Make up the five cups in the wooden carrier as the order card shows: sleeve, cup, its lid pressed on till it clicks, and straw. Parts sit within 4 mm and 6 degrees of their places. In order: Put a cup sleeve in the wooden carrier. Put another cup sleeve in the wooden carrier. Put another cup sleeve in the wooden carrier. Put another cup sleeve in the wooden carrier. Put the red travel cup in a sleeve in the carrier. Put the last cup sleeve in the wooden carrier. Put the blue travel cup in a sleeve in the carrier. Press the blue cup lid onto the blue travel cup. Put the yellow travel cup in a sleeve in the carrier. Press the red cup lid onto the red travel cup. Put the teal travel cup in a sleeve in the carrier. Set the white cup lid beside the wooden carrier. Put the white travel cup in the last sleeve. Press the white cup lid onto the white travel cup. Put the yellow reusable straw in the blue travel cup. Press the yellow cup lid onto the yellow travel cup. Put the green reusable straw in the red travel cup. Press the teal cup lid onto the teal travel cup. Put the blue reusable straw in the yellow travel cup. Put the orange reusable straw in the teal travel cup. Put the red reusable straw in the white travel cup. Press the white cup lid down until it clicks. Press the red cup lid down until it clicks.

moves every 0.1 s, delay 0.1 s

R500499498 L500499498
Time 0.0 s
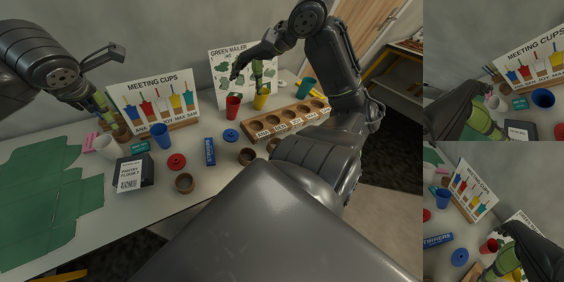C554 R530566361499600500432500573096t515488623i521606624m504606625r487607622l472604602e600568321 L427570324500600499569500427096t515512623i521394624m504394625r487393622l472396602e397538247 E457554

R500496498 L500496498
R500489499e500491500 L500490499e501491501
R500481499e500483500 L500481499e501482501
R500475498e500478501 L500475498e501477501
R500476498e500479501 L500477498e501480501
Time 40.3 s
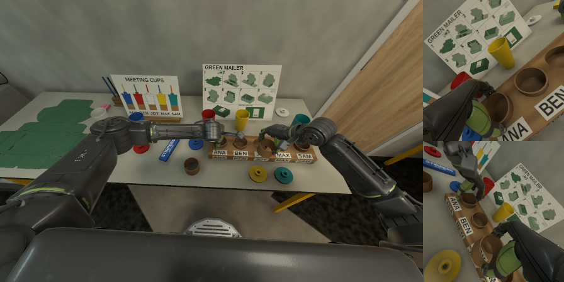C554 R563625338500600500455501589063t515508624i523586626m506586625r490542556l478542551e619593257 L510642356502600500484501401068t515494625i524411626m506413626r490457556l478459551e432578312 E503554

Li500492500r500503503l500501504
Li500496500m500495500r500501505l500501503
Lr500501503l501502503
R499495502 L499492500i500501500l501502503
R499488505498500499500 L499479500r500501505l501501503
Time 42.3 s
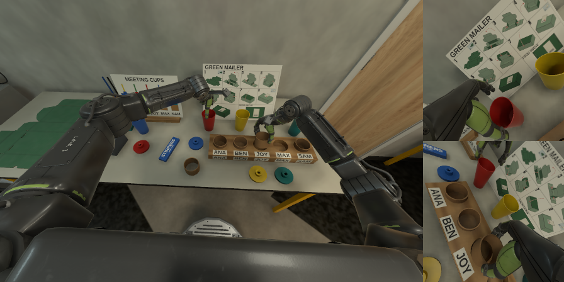C554 R564631354510597479456523587063t515508624i523586626m506586625r490542556l478542551e606593279 L497621390499600500484500401088t515505625i524401626m506402625r490460566l479461559e434564316 E503554

hold
R500505498501500499500
R500510498
R498508500501499499500
R497502503
R496500504502500501500
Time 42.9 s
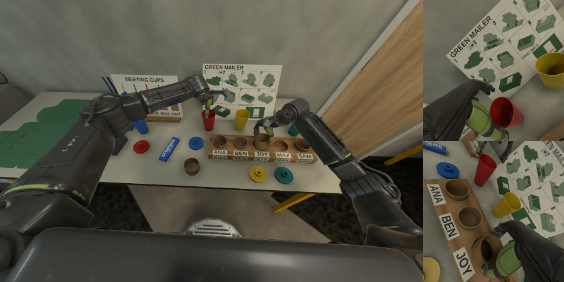C554 R564634355512597480456523587063t515508624i523586626m506586625r490542556l478542551e605594279 L497621390499600500485500401088t515505625i524401626m506402625r490460566l479461559e434564316 E503554

R497500503504500502500
R500502499506500503500
R501504496508500504500
R502506494510500505500
R503508493510500505500
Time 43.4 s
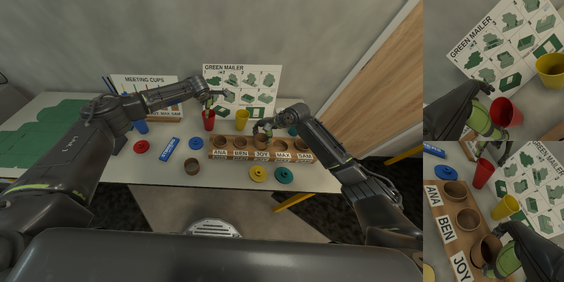C554 R563636356507599490455512588063t515507624i523585626m506585625r490542556l478542551e608597272 L497621390499600500485500401088t515505625i524401626m506402625r490460566l479461559e434564316 E503554

R502511493508500504500
R502513494506500503500
R501509496504500502500
hold
hold
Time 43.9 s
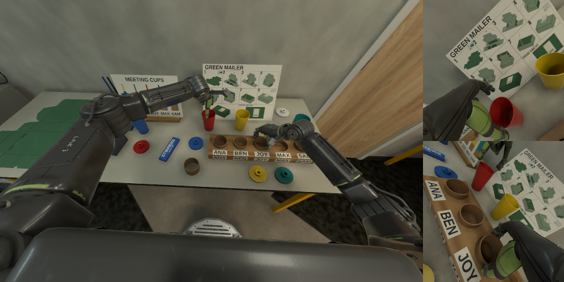C554 R565641353500600502454498589063t515507624i523586626m506585625r490542556l478542551e611600264 L497621390499600500485500401088t515505625i524401626m506402625r490460566l479461559e434564316 E503554

hold
Rt501508500i500497500m500496500 L499506497
Rt500501500i500500501m500499500 L499513496499500500500
Rt500498500i500502500m500502500 L499518496
Rt500496500i500504500m500504500 L499518498
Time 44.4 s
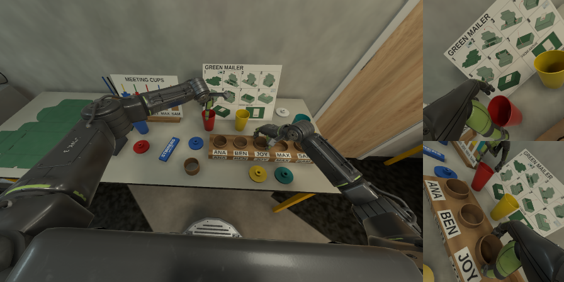C554 R565641353500600502454498589066t515506624i524587626m506587625r490542556l478542551e611600264 L497625389499600499485499401088t515505625i524401626m506402625r490460566l479461559e435567316 E503554

Rt500492500i500508500m500509500r500499502l500499501 L498511499
Ri500507500r500497503l501498505
Rt500496500m500505500r500499506l500499503
Rm500501500l501499506 Lt500495500i500505500m500506500
Rr500500503l501499504 Lt500489500i500511500m500512500
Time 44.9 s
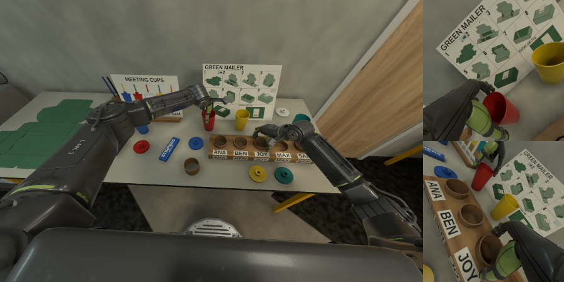C554 R565641353500600502454499589082t515498624i524595626m506595626r490540561l478540554e611600264 L497630389499600499484499401088t515505625i524402626m506402625r490460566l479461559e435568315 E503554

Rr500500502 Lt500489500i500511500m500513501
Rr500500502l500500502 Lt500490499i500510499m500506500
Rr500500502l500500502 Lt500501500i500504500m500501500
Rr500500502 Lt500499500i499500500m500501500
Rr500500502 Lt500493500i499501500m500504499r500500499l500499499
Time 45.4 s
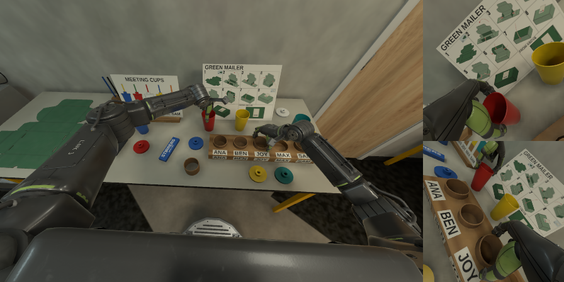C554 R565641353500600502454499589082t515498624i524595626m506595626r490540565l478539559e611600264 L497629389499600499485499401068t515496624i524414625m506413625r490460566l479461559e435568315 E503554

Lt500485500i499504500m500507499r500500497l501500497
R499496499 L500497498t500484500i500506500m500508499l501499497
R499485499 L500486498t500484499i500508500m500509499r500500497
R499473497t500498500i500502500m500502500 L502473497r500500497l501499498
R500469487 L509465491500503499500l500500498e497482503
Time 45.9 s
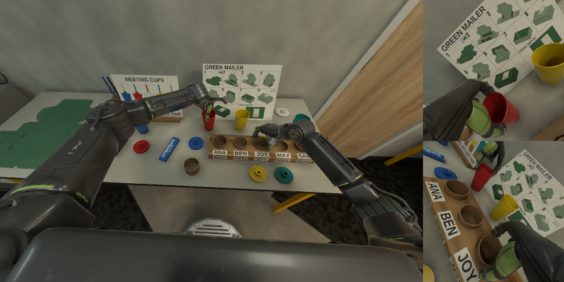C554 R565637353500600502454498589082t515498624i524595626m506595626r490540566l479539560e612598265 L497626389499600500485499401065t515493625i524414625m506413625r490460563l479460556e435566316 E503554

R501471475 L517463483500505499500r500500497l500500498
R503478461 L527469473500505500500
R504486451499500500500 L535479466500506500500r500499497l500499498
R504492451 L539486464500506500500
R503498458 L539490464500505500500e520495503
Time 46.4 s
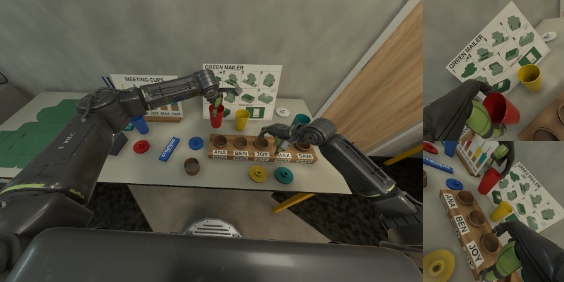C554 R566626335501600502454499589086t515496624i524597626m506597626r490540566l479539560e623590251 L511611377500600500476500403065t515493624i524414625m506414625r490459559l479460553e437560318 E503554

R501508473498500500500 L539491464500504500500t501485500r500499498l500499498
R500514486 L537491466500504500500
R499511494 L533494470499505500500
R499503498 L527498474499504500500r499499499
L518503481500503500500
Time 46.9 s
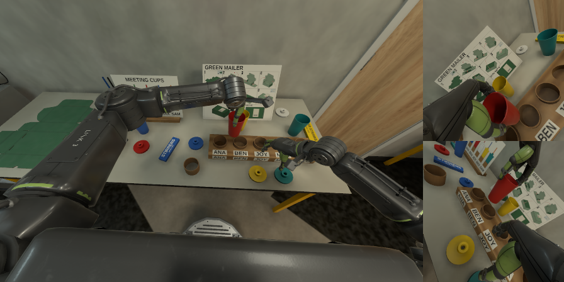C554 R567630325500600500454500589086t515496624i524597626m506597626r490540566l479539560e626588245 L530607361499600500468499405065t515494625i524414625m506414625r490458556l478458551e447558319 E503554

L511507487
L506507492500501499500
L503505495
hold
L499500499
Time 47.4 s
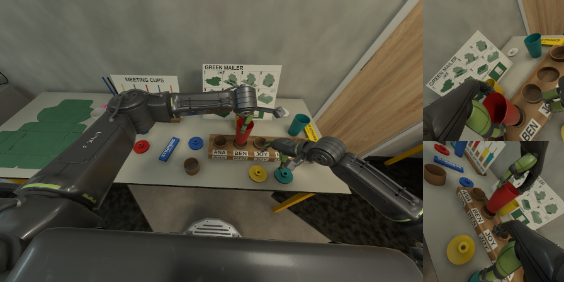C554 R567630325500600500454500589086t515496624i524597626m506597626r490540566l479539560e626588245 L537611354500600500465500406065t515494625i524414625m506414625r490458556l478458551e452561318 E503554

L499500499
hold
hold
L499498499
L499499499
L499506501e503500500
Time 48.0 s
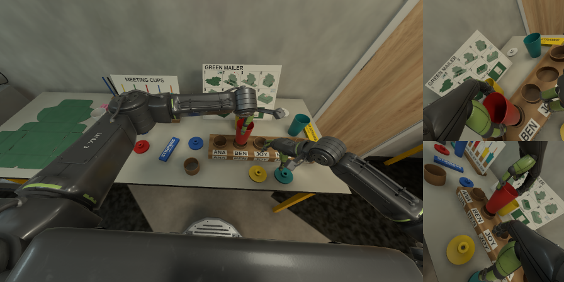C554 R567630325500600500454500589086t515496624i524597626m506597626r490540566l479539560e626588245 L537611354500600500465500406065t515494625i524414625m506414625r490458556l478458551e452561318 E503554

L500514502
L500520501
L499525499
L498524499
L498519499500500500500
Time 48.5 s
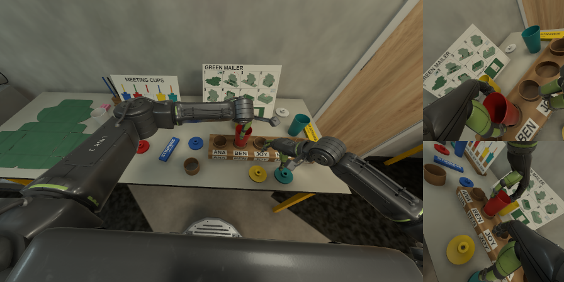C554 R567630325500600500454500589086t515496624i524597626m506597626r490540566l479539560e626588245 L537623355500600500465499406065t515494625i524414625m506414625r490458556l478458551e453567317 E503554

L499512499
L499506499t501488500i499505500m500507500
L499502499t500496500i500502500m500502500
Lt500501500i500499500m500499500
Lt500503500i500497500m500497500
Lt500505500i500495500m500495500
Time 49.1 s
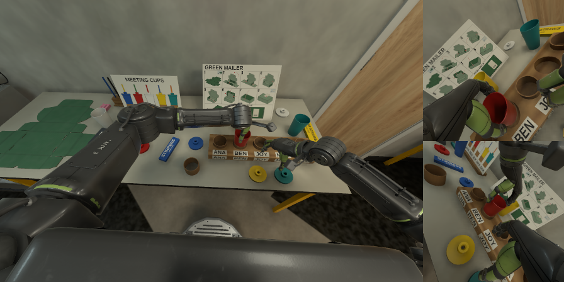C554 R567630325500600500454500589086t515496624i524597626m506597626r490540566l479539560e626588245 L537627355499600499465499406068t515495625i524413625m506413625r490458556l478458551e453569316 E503554

Lt500509500i500490500m500490500r500500503l500501504
Lt500506500i500492500m500493500r500501504l500501503
Li500496500r500502507l501502506
L499497499r500500504l500501503
L499486499r500500504l500500503
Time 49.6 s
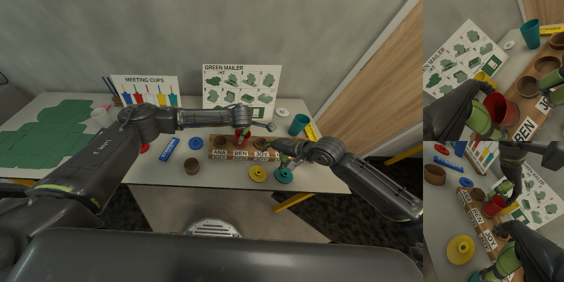C554 R567630325500600500454500589086t515496624i524597626m506597626r490540566l479539560e626588245 L537627355499600499465499406085t515503625i524403625m507404625r490459562l478460556e453569316 E503554

R498498499 L498475499t500502500i500498500m500498500r500500502l500500502e499485504
R491491499 L490474501r500500502
R481484499 L480478503r500500502
R466487500 L465483507500499500500l501500501
R453493500 L453488509500498500500r500501501
